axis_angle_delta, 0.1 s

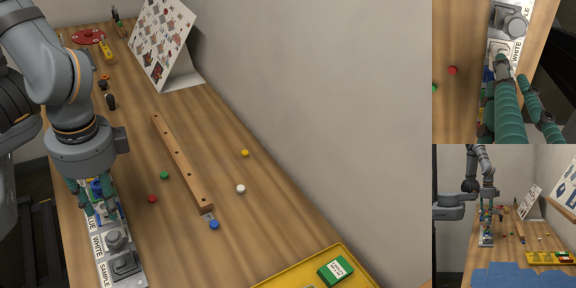R 311 -106 140, 0 0 -100, -61 -79 0, 40. Base. Camera 318 -529 672, 36 63 -69, 89 -46 4

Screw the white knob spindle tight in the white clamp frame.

rotation: 0.00 0.00 1.00 30.0
base: 0.0 0.0 0.0
